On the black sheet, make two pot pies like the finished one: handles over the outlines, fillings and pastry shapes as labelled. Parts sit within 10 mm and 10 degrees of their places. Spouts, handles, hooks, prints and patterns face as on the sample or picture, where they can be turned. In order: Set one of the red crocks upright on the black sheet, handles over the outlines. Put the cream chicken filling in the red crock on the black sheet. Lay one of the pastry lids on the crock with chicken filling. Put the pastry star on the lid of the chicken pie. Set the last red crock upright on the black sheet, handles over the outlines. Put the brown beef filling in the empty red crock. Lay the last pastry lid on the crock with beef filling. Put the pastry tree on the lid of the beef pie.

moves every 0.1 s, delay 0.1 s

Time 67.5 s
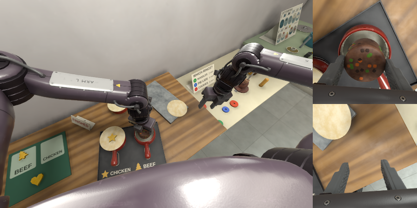C556 R561634335487599500599513505054e619547283 L483652311500600503591502459067e420548296

L500519499
L500515499
L499511499
L499507499500500500510
L499504499500500500505
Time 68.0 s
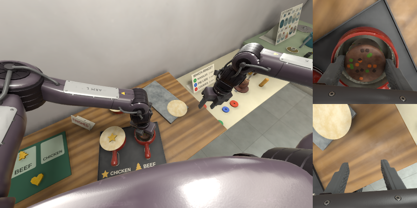C556 R561634335487599500599513505054e619547283 L483661312500600503591502459067e421553297

hold
hold
L499498498
hold
hold
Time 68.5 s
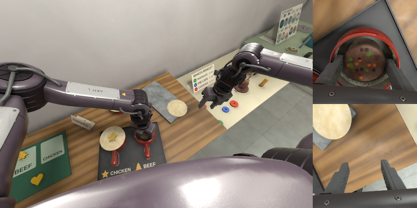C556 R561634335487599500599513505054e619547283 L483662311500600503591502459072e421554297

hold
R493496501502504502471 L499495499
R485495505504510504500 L499489499
R478498509506516506500 L499479499
R473504513507520509500 L498472498500499500495
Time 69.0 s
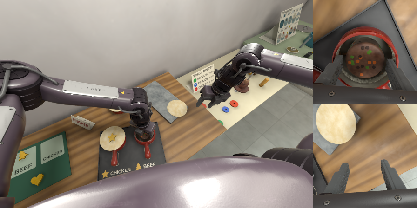C556 R556634338482598508598518492049e619548283 L483657312500600503591502459072e420551297

R469514516508524512500 L490469497501495501500e491479496
R468523519508526514500 L480470496501490501500
R468529520508527516500 L465477494501484502500
R469530521507526517500 L452485492501477503500
R471529520506524517500 L442493490502472504500
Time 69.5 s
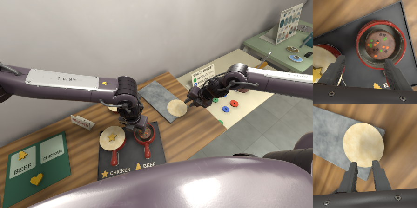C556 R539646349467589532576545454025e617552287 L469643310495600505598505482067e407542291

R475525519505521516500e488510519 L436499489504469504500
R481519514504515513500 L434502489505468504500
R487511511503510510500 L434504489504467503500e461500465
R494506505502506505500 L435505489505467502500
L436505489506468501500
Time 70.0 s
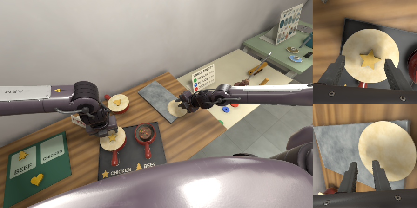C556 R531655357460579547551562440025e613557293 L434645304486599507590510543067e385542272

L436506488505468501500
L435506488505468500500
L435506489505468499500e477507446
L435507489505468498500e483508448
L437506489505468498500e489507453
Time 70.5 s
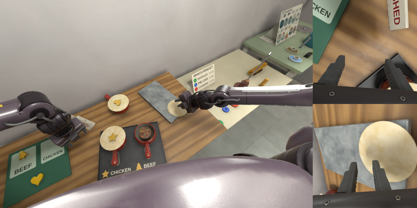C556 R531655357460578547551562440025e613557293 L399648299484598507549502587067e370547242

L437506489505468497500e492511457
L438506489504468496500e496512463
L437507488503468496500e499508474
L438507489503468495500e500504485
L439508489503468495500
